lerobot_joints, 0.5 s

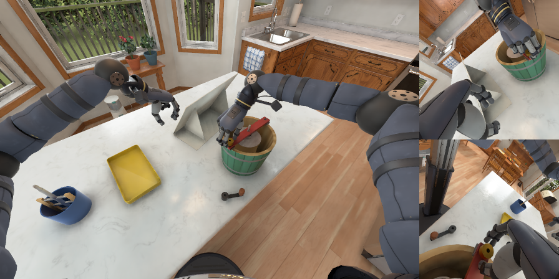R joints 93 30 -101 77 131 -78 -87, 519 -96 222, 0 -1 -100, -59 81 -1, 35, tips 15 22 124, 24 72 126, 7 72 125, -10 40 59, -22 40 52. L joints 75 44 -64 99 81 -70 1, 570 133 293, 0 0 -100, -64 77 0, 34, tips 15 -23 124, 23 -71 126, 6 -71 126, -10 -40 67, -22 -39 60. Torso joints 874. Base. Head -2 48. Camera 130 -4 664, 67 -2 -74, -4 -100 0
{"right_j1.pos": 92.6, "right_j2.pos": 30.4, "right_j3.pos": -100.8, "right_j4.pos": 76.9, "right_j5.pos": 131.2, "right_j6.pos": -77.5, "right_j7.pos": -87.3, "right_grip.pos": 37, "right_thumb_x.pos": 14.8, "right_thumb_y.pos": 22.1, "right_thumb_z.pos": 124.4, "right_index_x.pos": 23.8, "right_index_y.pos": 72.4, "right_index_z.pos": 125.7, "right_middle_x.pos": 6.6, "right_middle_y.pos": 71.9, "right_middle_z.pos": 125.4, "right_ring_x.pos": -9.8, "right_ring_y.pos": 40.3, "right_ring_z.pos": 58.6, "right_little_x.pos": -21.7, "right_little_y.pos": 40.4, "right_little_z.pos": 52.4, "left_j1.pos": 75.5, "left_j2.pos": 44.5, "left_j3.pos": -64.0, "left_j4.pos": 99.4, "left_j5.pos": 81.2, "left_j6.pos": -70.0, "left_j7.pos": 1.3, "left_grip.pos": 35, "left_thumb_x.pos": 15.0, "left_thumb_y.pos": -22.6, "left_thumb_z.pos": 124.4, "left_index_x.pos": 23.3, "left_index_y.pos": -71.5, "left_index_z.pos": 125.8, "left_middle_x.pos": 6.0, "left_middle_y.pos": -71.1, "left_middle_z.pos": 125.5, "left_ring_x.pos": -10.1, "left_ring_y.pos": -40.2, "left_ring_z.pos": 66.5, "left_little_x.pos": -21.7, "left_little_y.pos": -38.7, "left_little_z.pos": 60.0, "t1.pos": 874.1, "forward.pos": 0.0, "left.pos": 0.0, "turn_left.pos": 0.0, "pan.pos": -2.1, "tilt.pos": 48.0}

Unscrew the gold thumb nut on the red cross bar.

{"right_j1.pos": 105.8, "right_j2.pos": 41.9, "right_j3.pos": -117.5, "right_j4.pos": 102.1, "right_j5.pos": 114.7, "right_j6.pos": -36.7, "right_j7.pos": -26.9, "right_grip.pos": 37, "right_thumb_x.pos": 15.2, "right_thumb_y.pos": 21.4, "right_thumb_z.pos": 124.4, "right_index_x.pos": 24.2, "right_index_y.pos": 71.6, "right_index_z.pos": 125.7, "right_middle_x.pos": 6.6, "right_middle_y.pos": 71.5, "right_middle_z.pos": 125.3, "right_ring_x.pos": -9.8, "right_ring_y.pos": 40.3, "right_ring_z.pos": 64.2, "right_little_x.pos": -21.8, "right_little_y.pos": 39.7, "right_little_z.pos": 57.5, "left_j1.pos": 75.5, "left_j2.pos": 44.5, "left_j3.pos": -64.0, "left_j4.pos": 99.4, "left_j5.pos": 81.2, "left_j6.pos": -70.0, "left_j7.pos": 1.3, "left_grip.pos": 36, "left_thumb_x.pos": 15.2, "left_thumb_y.pos": -22.3, "left_thumb_z.pos": 124.5, "left_index_x.pos": 23.2, "left_index_y.pos": -71.6, "left_index_z.pos": 125.9, "left_middle_x.pos": 6.0, "left_middle_y.pos": -71.7, "left_middle_z.pos": 125.3, "left_ring_x.pos": -10.1, "left_ring_y.pos": -40.2, "left_ring_z.pos": 66.6, "left_little_x.pos": -21.1, "left_little_y.pos": -38.7, "left_little_z.pos": 59.4, "t1.pos": 873.8, "forward.pos": 0.0, "left.pos": 0.0, "turn_left.pos": 0.0, "pan.pos": -2.1, "tilt.pos": 48.0}
